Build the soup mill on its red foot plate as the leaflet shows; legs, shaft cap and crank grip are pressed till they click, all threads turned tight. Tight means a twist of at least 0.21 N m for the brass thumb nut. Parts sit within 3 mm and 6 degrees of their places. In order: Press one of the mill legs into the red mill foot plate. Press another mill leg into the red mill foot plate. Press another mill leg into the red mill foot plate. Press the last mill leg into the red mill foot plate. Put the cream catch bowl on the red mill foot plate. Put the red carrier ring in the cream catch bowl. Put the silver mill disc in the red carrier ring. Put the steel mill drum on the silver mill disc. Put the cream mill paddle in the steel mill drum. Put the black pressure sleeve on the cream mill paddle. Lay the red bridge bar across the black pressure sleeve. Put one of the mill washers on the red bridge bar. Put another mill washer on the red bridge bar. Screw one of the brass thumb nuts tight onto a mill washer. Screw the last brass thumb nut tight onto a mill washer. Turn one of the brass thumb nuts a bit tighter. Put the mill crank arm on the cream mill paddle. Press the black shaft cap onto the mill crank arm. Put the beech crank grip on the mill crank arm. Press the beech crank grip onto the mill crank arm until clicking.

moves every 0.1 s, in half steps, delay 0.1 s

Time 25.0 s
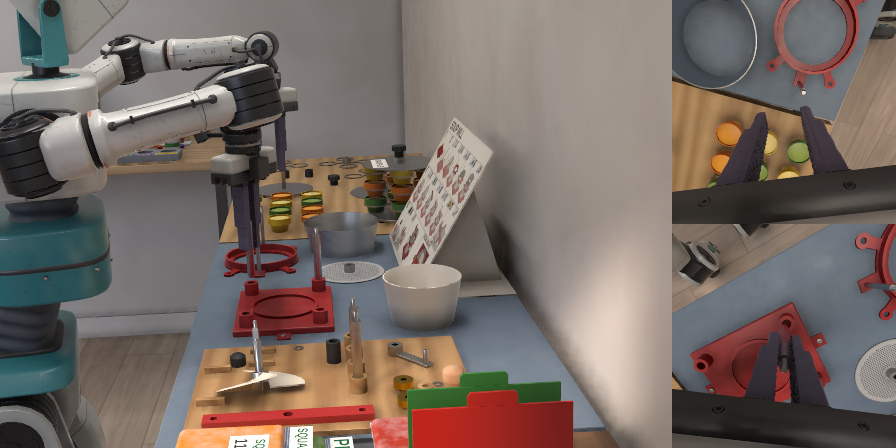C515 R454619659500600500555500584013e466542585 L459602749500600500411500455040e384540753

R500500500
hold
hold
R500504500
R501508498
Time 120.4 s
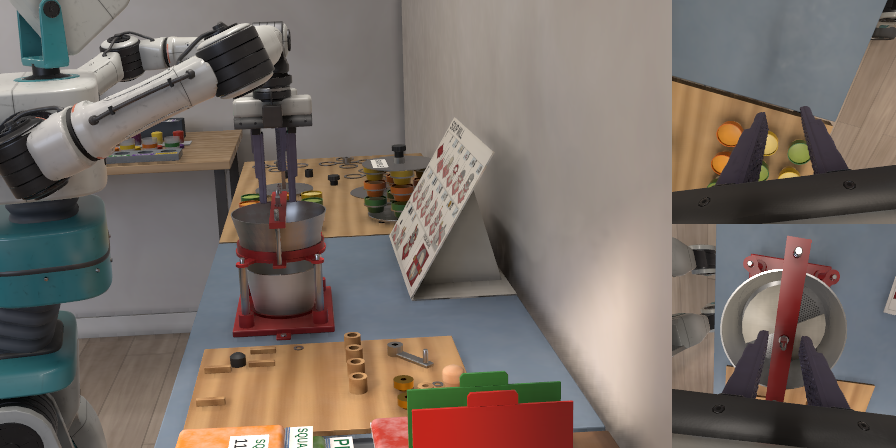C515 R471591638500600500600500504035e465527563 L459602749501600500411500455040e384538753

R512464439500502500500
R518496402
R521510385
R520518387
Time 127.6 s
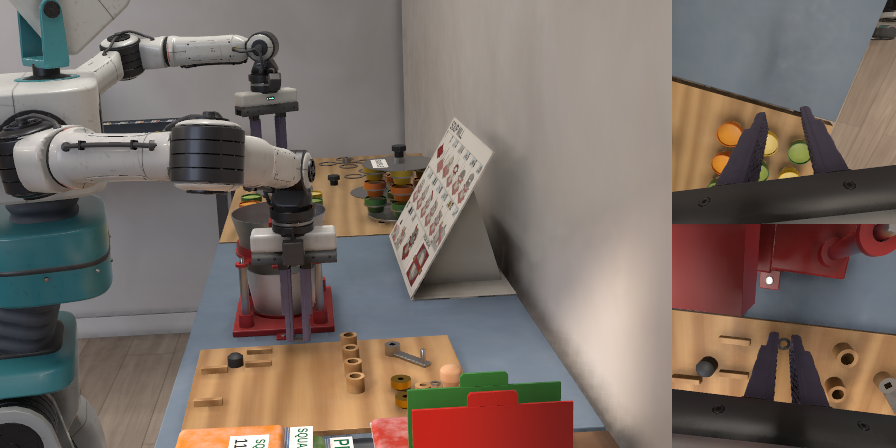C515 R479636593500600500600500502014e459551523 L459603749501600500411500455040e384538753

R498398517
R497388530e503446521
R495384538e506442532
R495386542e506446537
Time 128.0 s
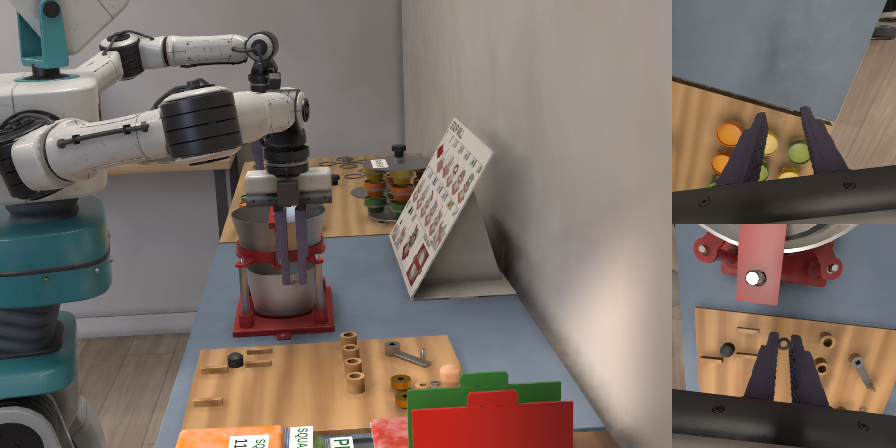C515 R478609599501600500600499502014e458539526 L459602749501600500411500455040e384537753

R493388546e507448544
R493396555e507448553
R491426581e515456577
R488460606e521468597
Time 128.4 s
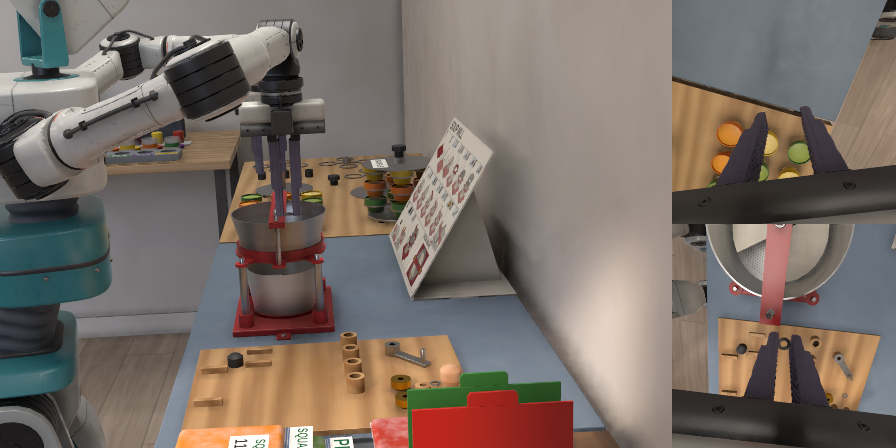C515 R476589609500600500600500502014e459530534 L459602748501600500411501455040e384537753

R485482620e519476610
R486492623e513484614
R486498623e506492614
R485504620e498498613
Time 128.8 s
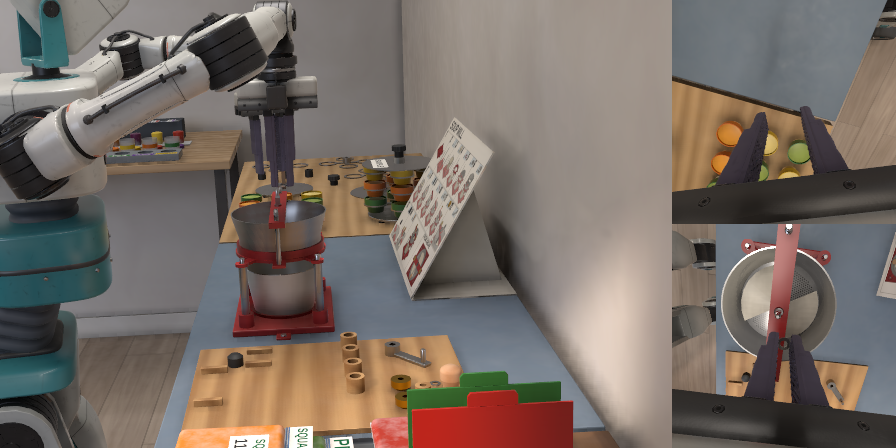C515 R473585635500600499600500502014e463524558 L459602749501600500411501455040e384537753

R489510608e492504601
R490514591
R494512566
R496510545
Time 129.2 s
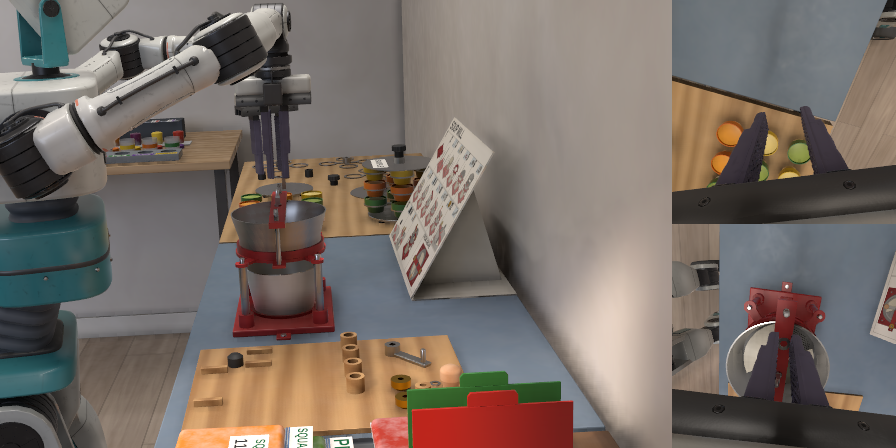C515 R470587659500600499600500502014e461525585 L459603749501600500411501455040e384537753

R500506522
hold
hold
hold
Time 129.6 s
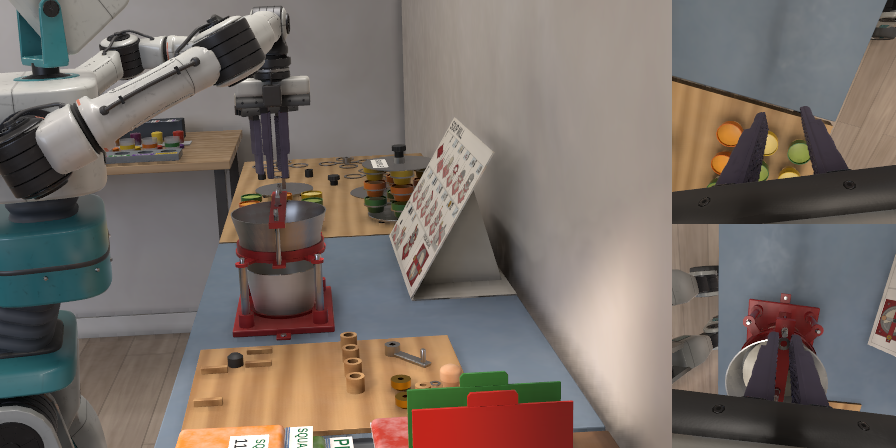C515 R470587662500600500600500502014e460525588 L459603749501600500411501455040e384537753

R500500500
R500504504
R499508506
R501508507
R501508507
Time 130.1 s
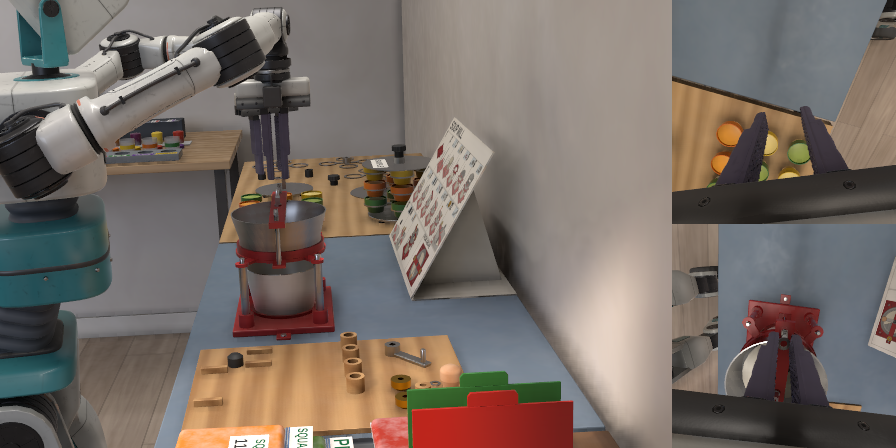C515 R469588662500600500600500502014e460526588 L459603749501600500411500455040e384537753

R500510504
R499512502
R500512500
R500510500
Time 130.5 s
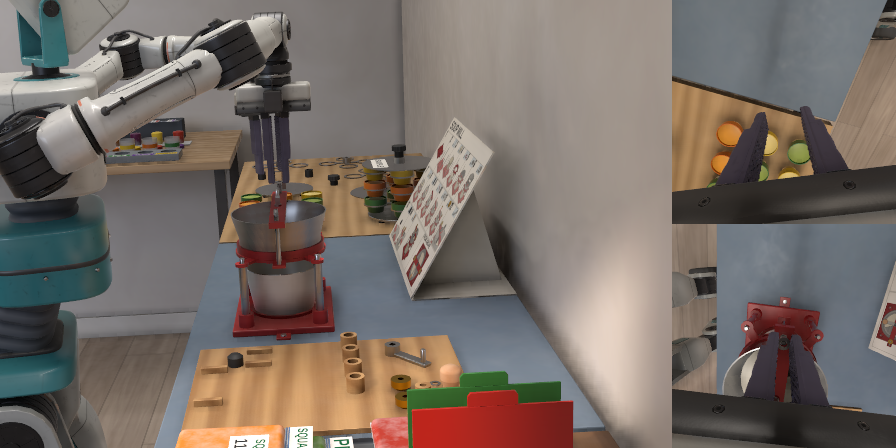C515 R470590664500600500600500502014e460527589 L459603749501600500411500455040e384537753

R500510500
R500512500
R500512500
R500510500
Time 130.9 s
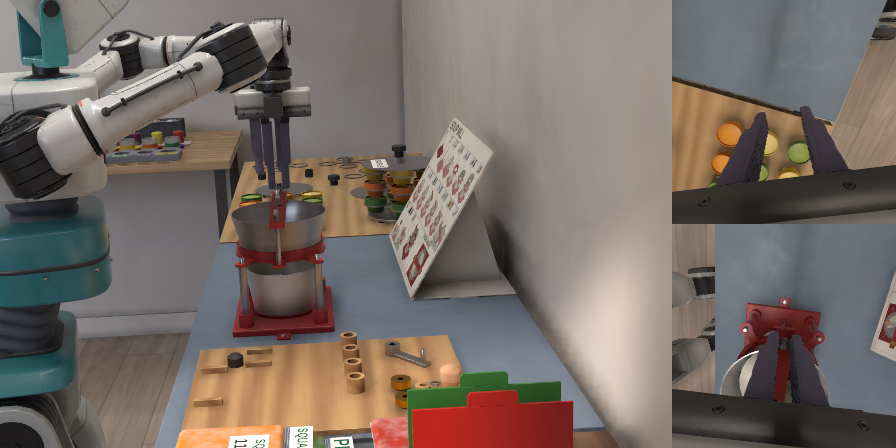C515 R470593663500600500600500502014e461528589 L459603749501600500411500455040e384537753

R500510500
R500508500
hold
hold
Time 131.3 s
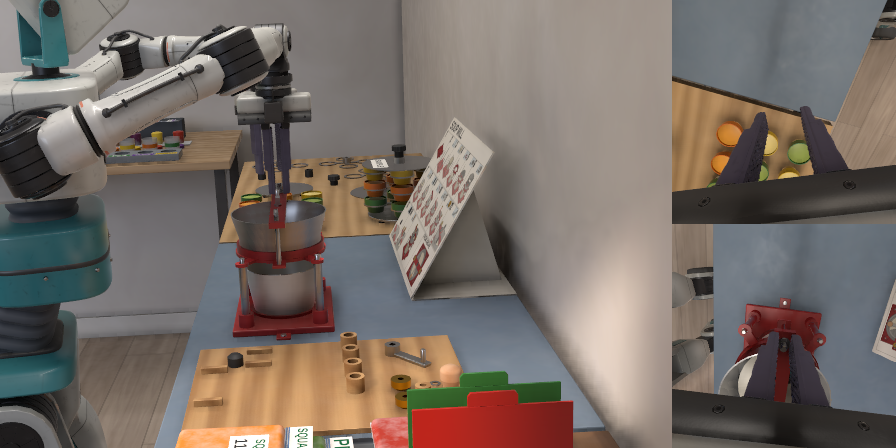C515 R470595664500600500600500502014e461529589 L459603749501600500411500455040e384537753

R500500500500500500510
R500500500500500500509
hold
hold
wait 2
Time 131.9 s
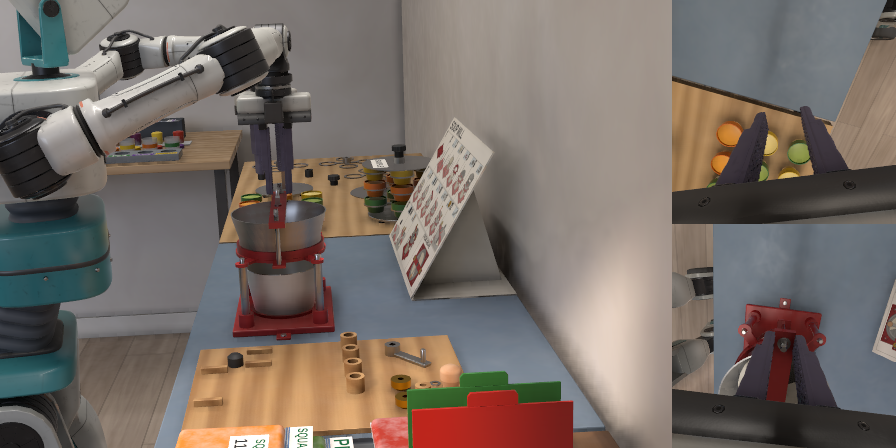C515 R470595664500600500600500502023e461529589 L459603749501600500411500455040e384537753

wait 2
R500480500
R503462495500500500503
R515464470
R533478438
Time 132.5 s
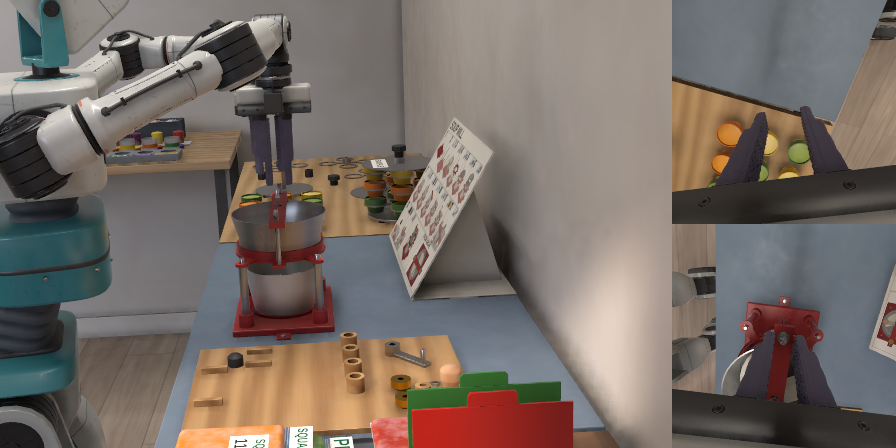C515 R470590662500600500600500502023e461527588 L459603749501600500411500455040e384537753

R548498412
R555516398500498500500
R556524392e513512402
R556522392e506512407
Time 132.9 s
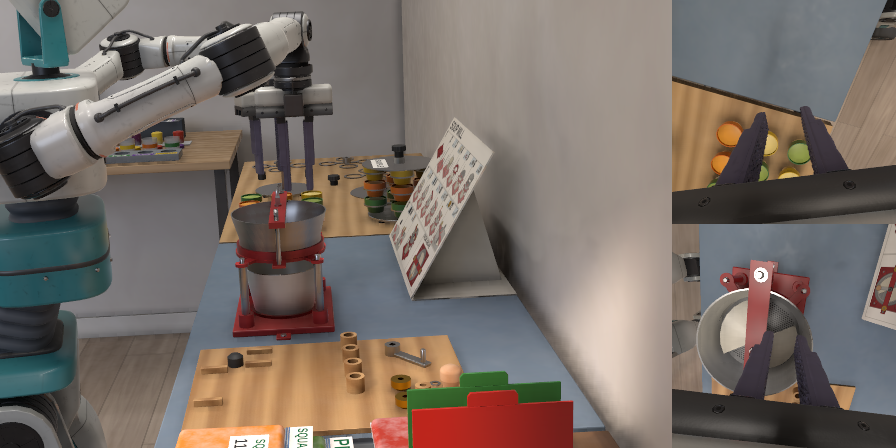C515 R481590642501600501600499503026e465527572 L459603749501600500411500455040e384537753

R555524393e503520412
R557532394499498502500e499524417
R555544398
R553552401
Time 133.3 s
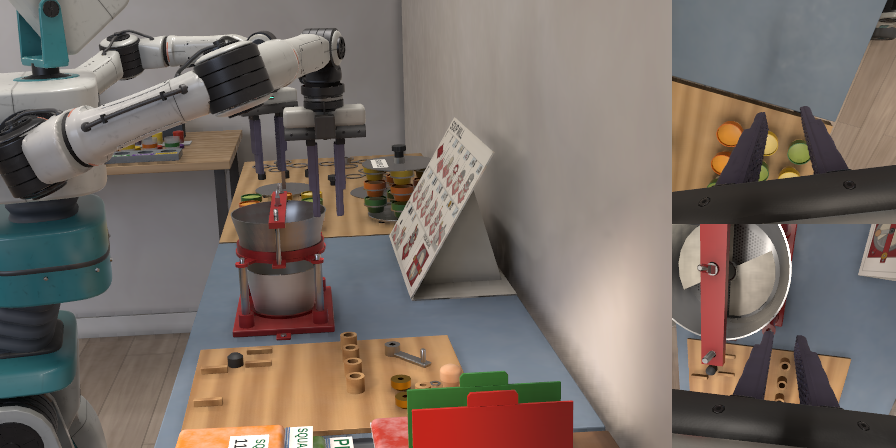C515 R494597619500600501600500504026e465532551 L459602749501600500411501455040e384537753

R553556403
R552558401
R551556402498498499500
R553556403
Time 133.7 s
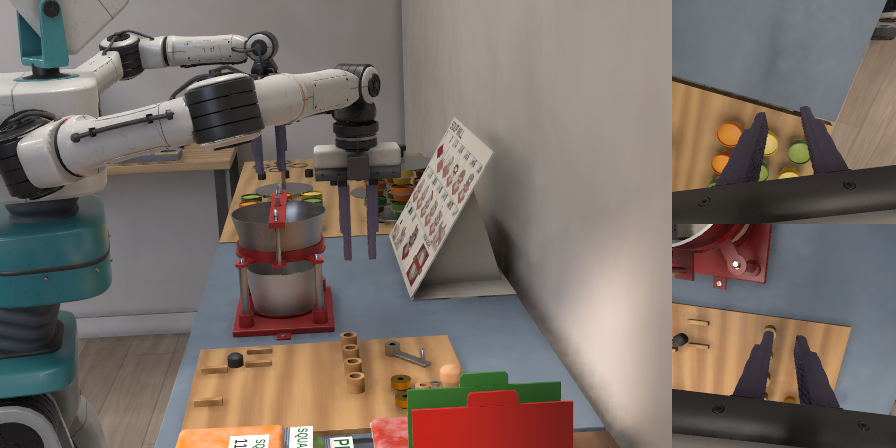C515 R507611594500600500600500505026e463542533 L459603748501600500411500455040e384538753

R553556403
R553556403e486526466
R553556403e488524474
R552556405e493524483
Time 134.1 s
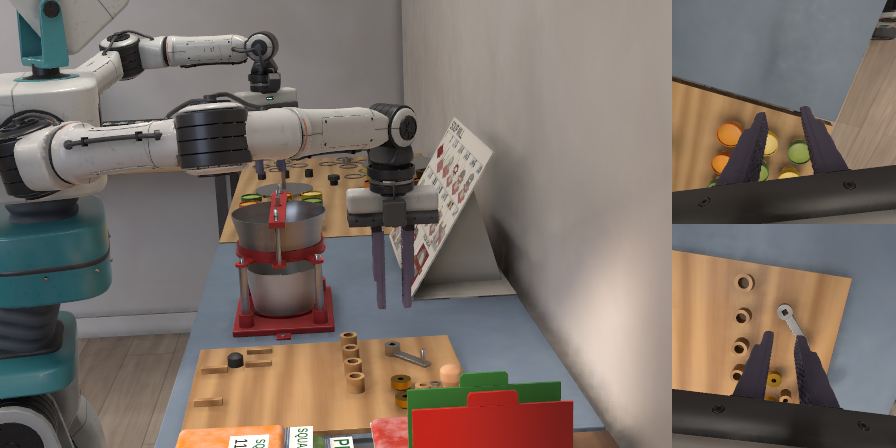C515 R519624573499600500600501505026e460548526 L459603749501600500411501455040e384538753

R547550414499498497500
R538542427
R529530445
R520520463500500500500
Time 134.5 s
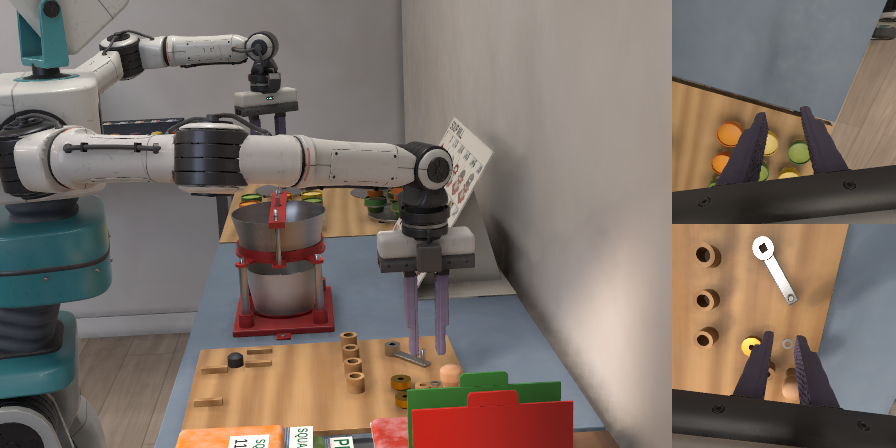C515 R527633556500600500600500506026e460553525 L459603749501600500411501455040e384538753

R511510483
hold
hold
hold
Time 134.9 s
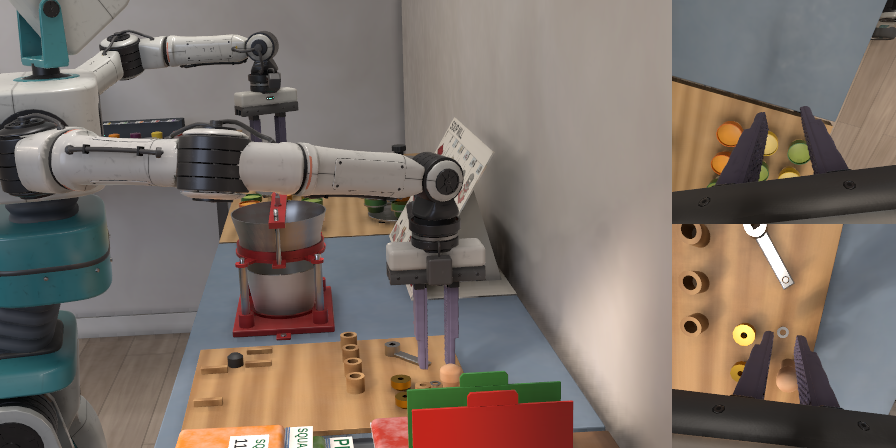C515 R529634554500600500600500506026e461554526 L459603749501600500411500455040e384538753

R499510502
R497522505
R497526505
R499524502
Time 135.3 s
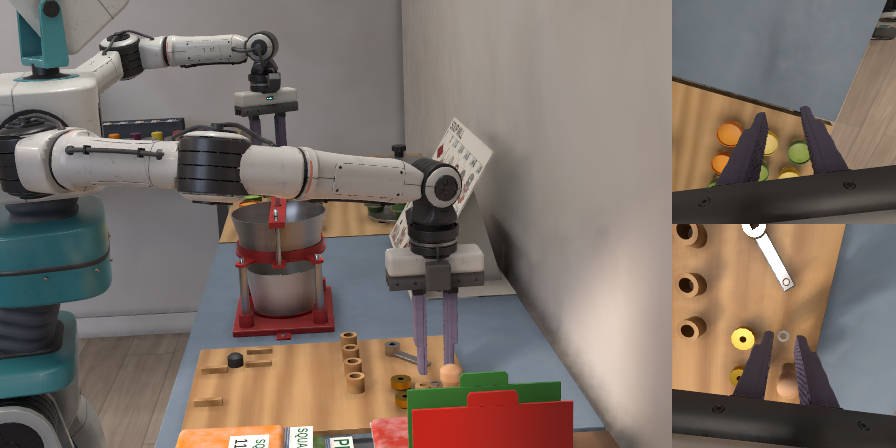C515 R528638555500600500600500506026e461555526 L459603749501600500411500455040e384538753

R500522500
R500520500
hold
R501502503
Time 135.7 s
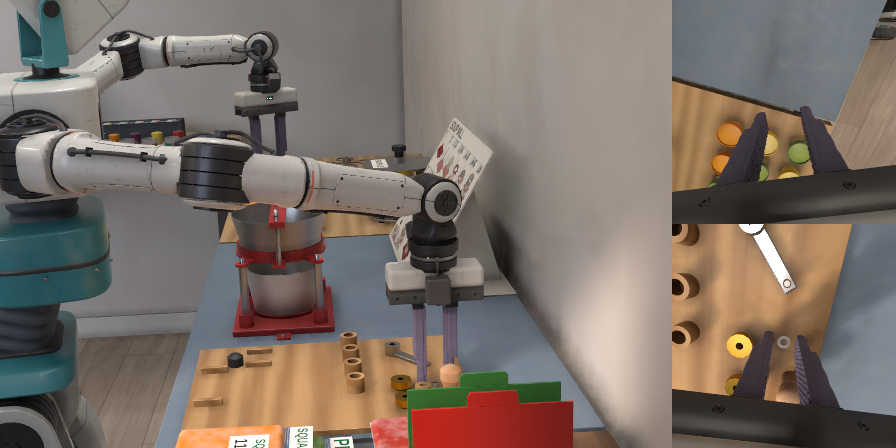C515 R528642555500600500600500506026e461557526 L459603749501600500411501455040e384537753

R499502502500500500474
hold
hold
hold
hold
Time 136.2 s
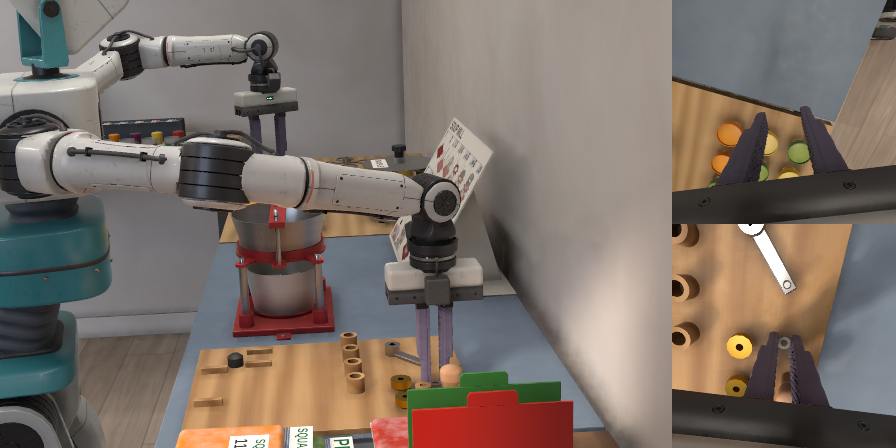C515 R528642555500600500600500506014e461557526 L459603749501600500411501455040e384538753

hold
hold
hold
R500484500
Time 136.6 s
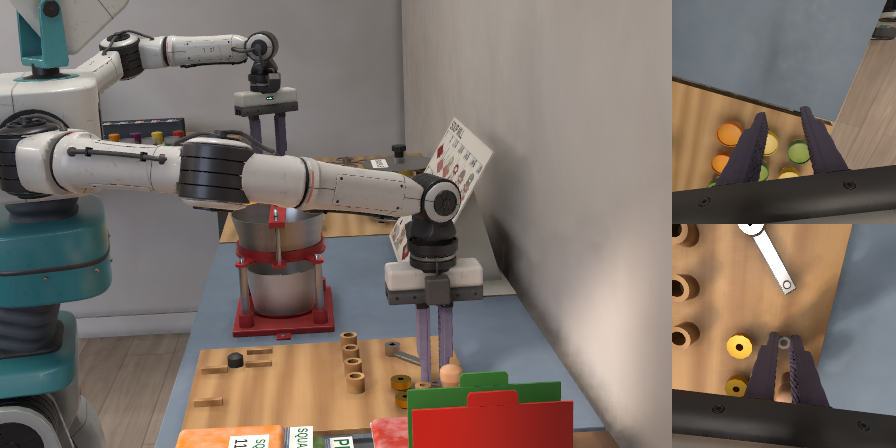C515 R528642555500600500600500506014e461557526 L459603749501600500411500455040e384538753

R499464502
R486448515
R469442531
R452438548
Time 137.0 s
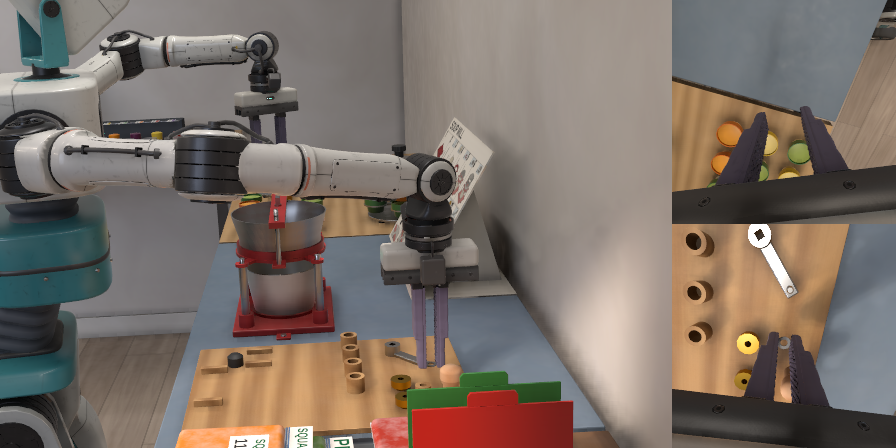C515 R526634557500600500600500506014e460554525 L459603749501600500411500455040e384538753

R440440562
R432442569e489466490
R431440571
R432440569
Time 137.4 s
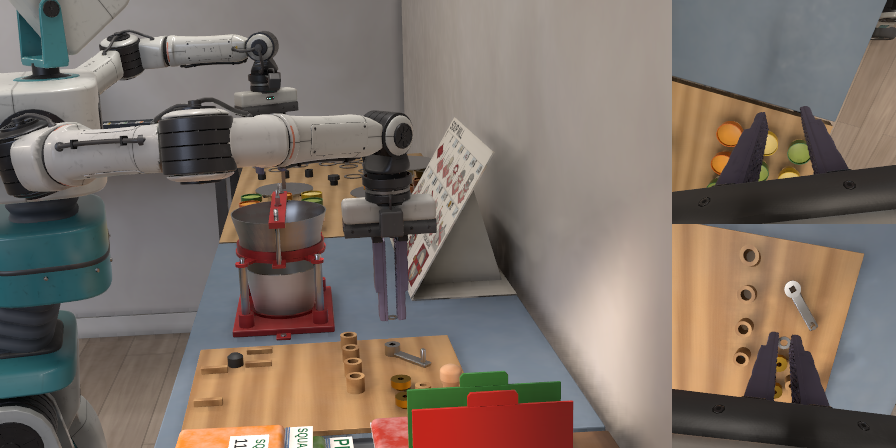C515 R513620571501600500600499506014e457547521 L459602749501600500411500455040e384537753

R432440569
R431440571
R431440571
R433440572e506462528
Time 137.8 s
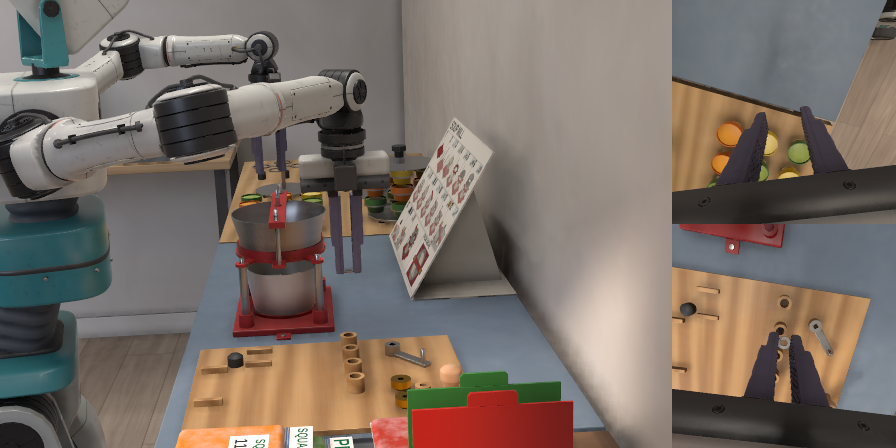C515 R496605588501600500600499506014e457539523 L459603749501600500411500455040e384537753

R434442570
R433442567
R434444565
R440454562
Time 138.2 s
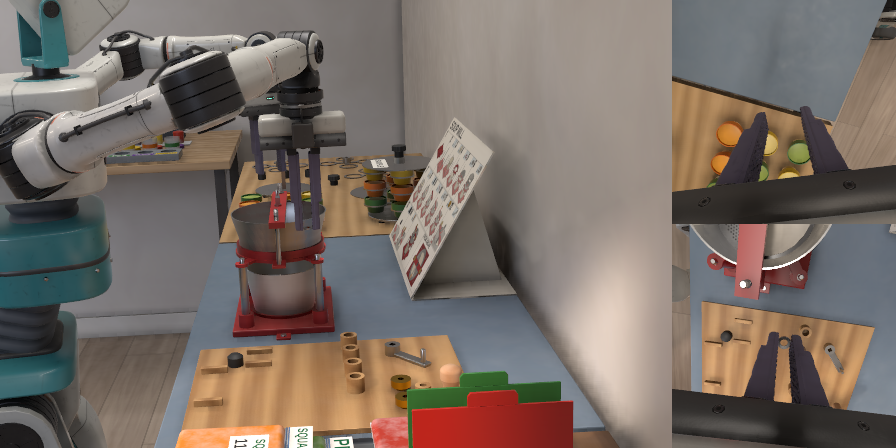C515 R482593601500600500600500506014e458533529 L459603749501600500411500455040e384538753

R449468553
R462484541
R473494527
R487500513
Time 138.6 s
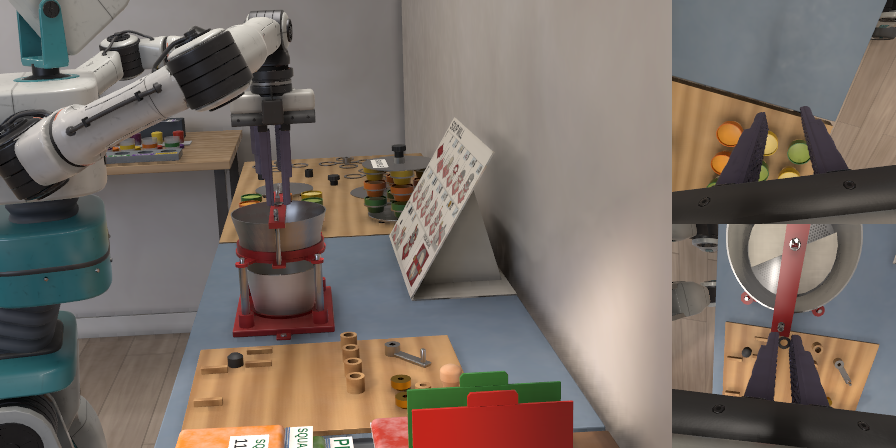C515 R472587612500600500600500506014e460527538 L459603749501600500411500455040e384538753

hold
hold
R502500501
hold
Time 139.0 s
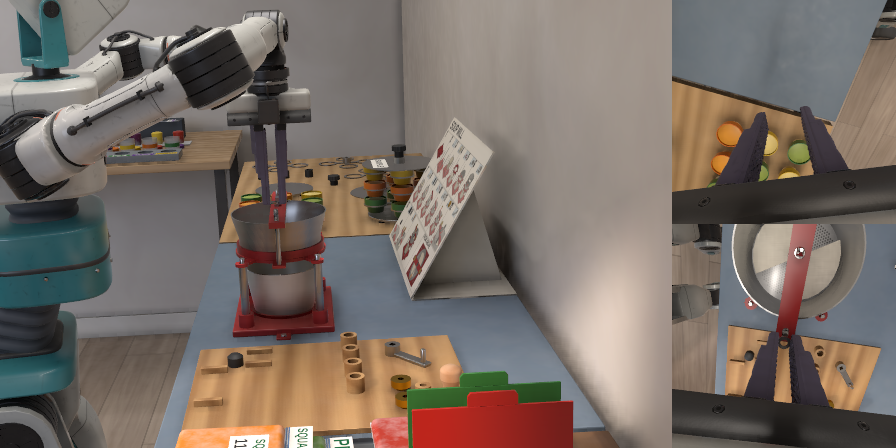C515 R471587613500600500600500506014e460527539 L459603749501600500411501455040e384538753

R501504503
R500508504e500494504
R502510505
R500510504
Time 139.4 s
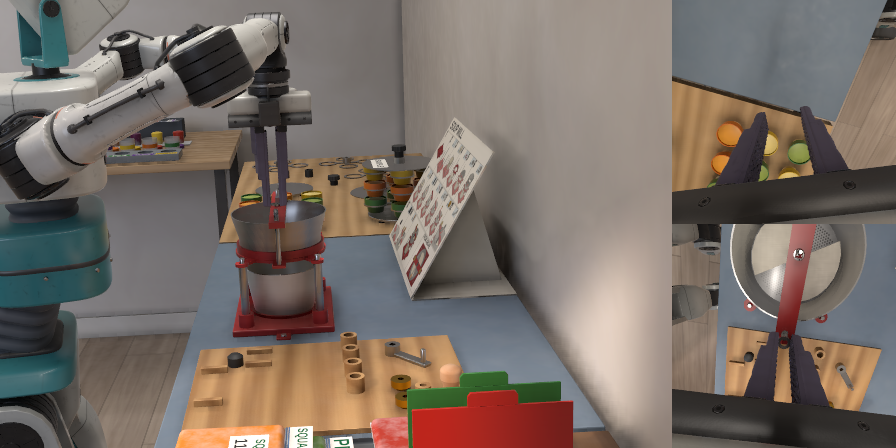C515 R471589614500600500600500506014e460526539 L459602749501600500411501455040e384537753

R501510503
R500510500
R500512500
R500512500
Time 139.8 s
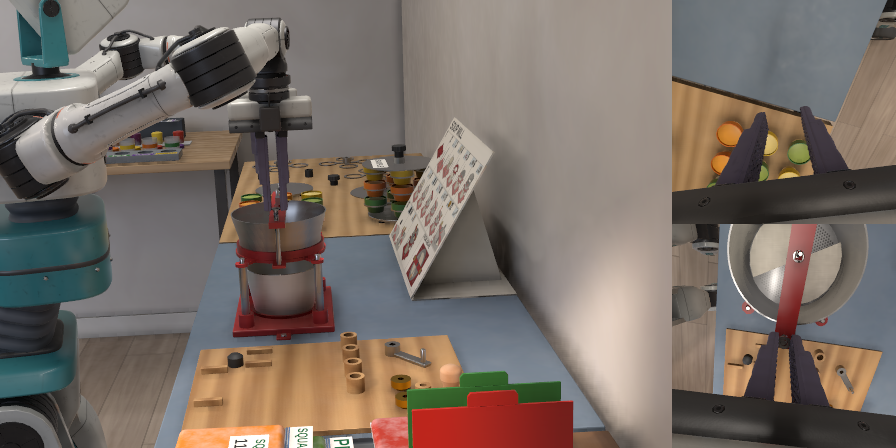C515 R471591614500600500600500506014e461527540 L459603749501600500411500455040e384537753

R500510500
R500510500
R500512500
R500512500
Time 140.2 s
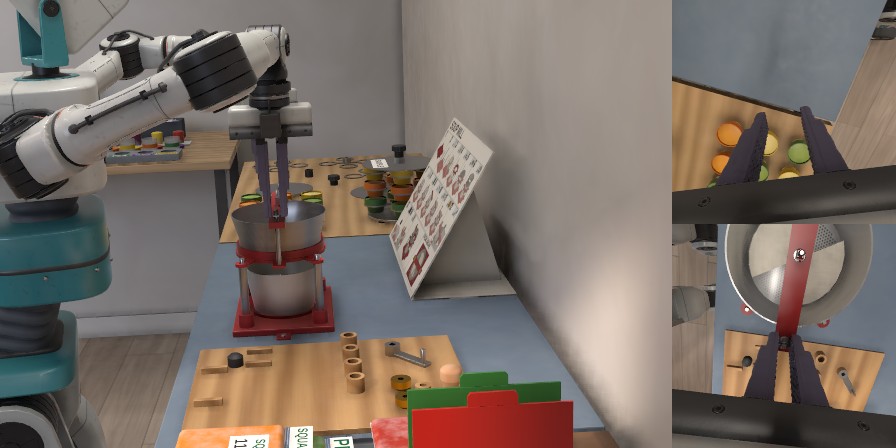C515 R471593614500600500600500506014e461528540 L459603749501600500411500455040e384537753

R500508500
R500504500
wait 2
R500500500500500500510
R500500500500500500509
hold
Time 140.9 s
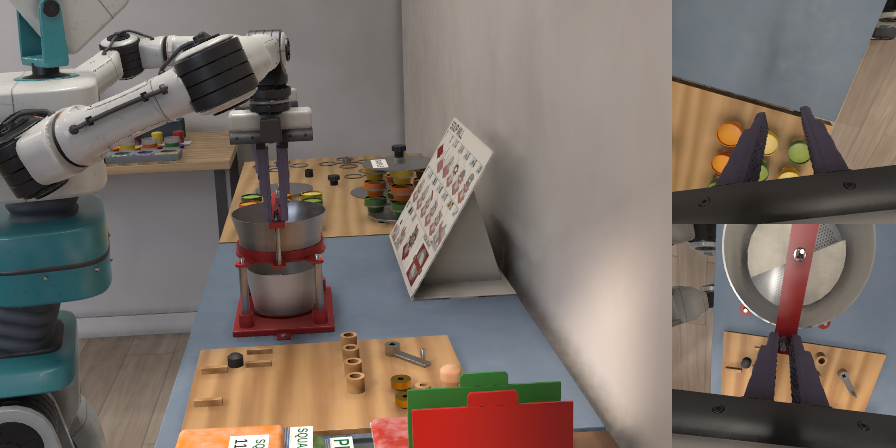C515 R471595614500600500600500506014e461529540 L459603749501600500411500455040e384537753

hold
hold
hold
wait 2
R500480500
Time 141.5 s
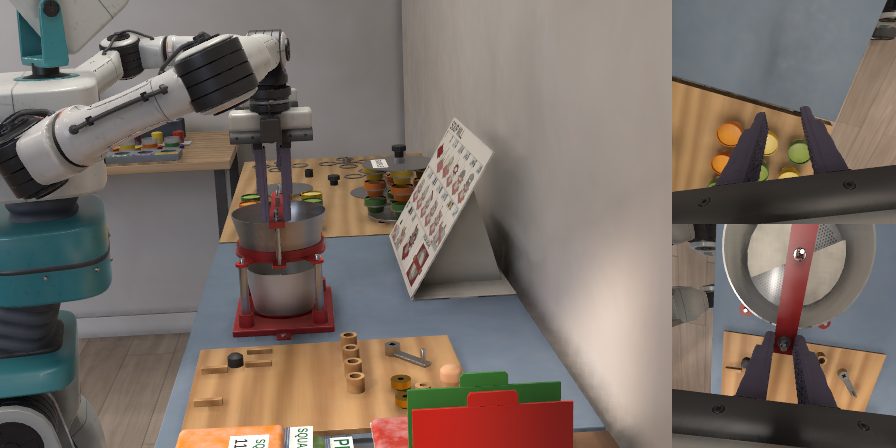C515 R471595614500600500600500506023e461529540 L459603749501600500411500455040e384537753

R504464493500500500521
R521472470500498500500
R541494444500496500500
R554526427500496500500
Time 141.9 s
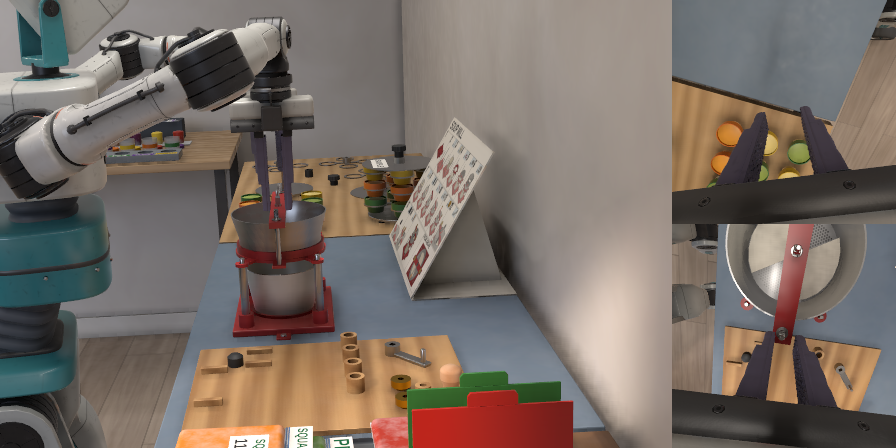C515 R475590610500600500600500507031e459529535 L459603749501600500411501455040e384537753

R560554420500496500500
R561566418498496499500e484538447
R561568418498496499500e481534453
R561566418500494500500
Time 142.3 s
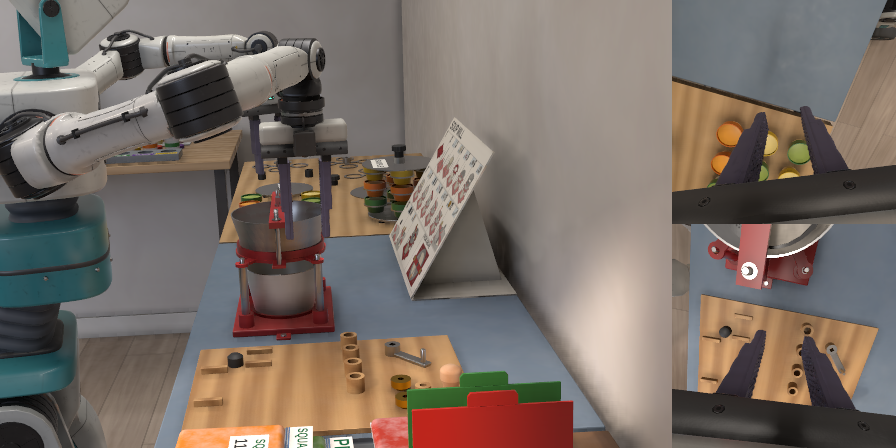C515 R486599594500600500600500510044e457536525 L459603748501600500411500455040e384537753

R561566418
R559566418499496497500
R558566419499494497500
R560566420
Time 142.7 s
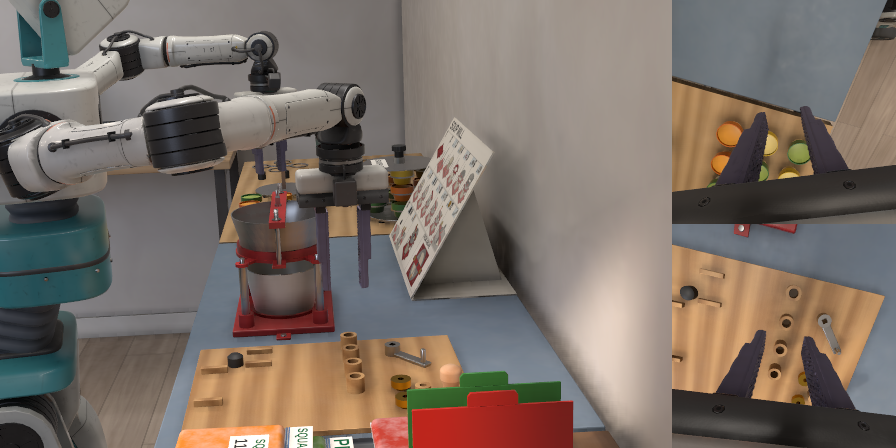C515 R501616574500600500599500514044e453546516 L459603749501600500411501455040e384538753

R560564420498496499500
R553558428499496497500e498520495
R545550440501496498500e504514502
R533536456
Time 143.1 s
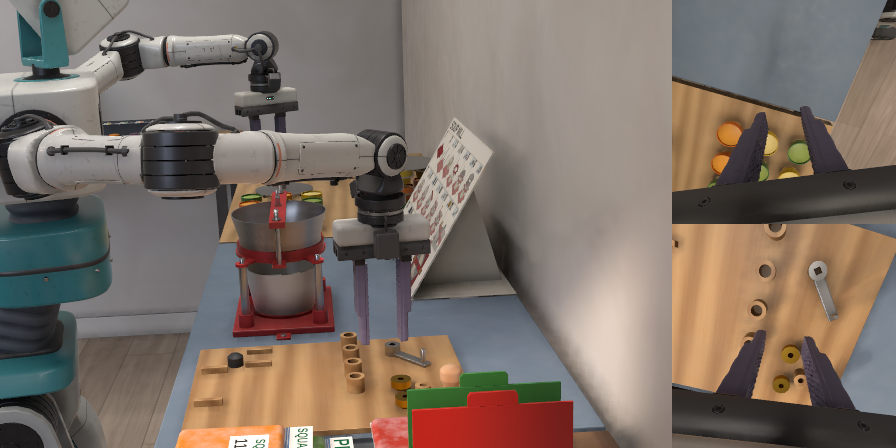C515 R512629559500600500599500517044e453551515 L459602749501600500411501455040e384537753

R521524470
R512510486
hold
hold
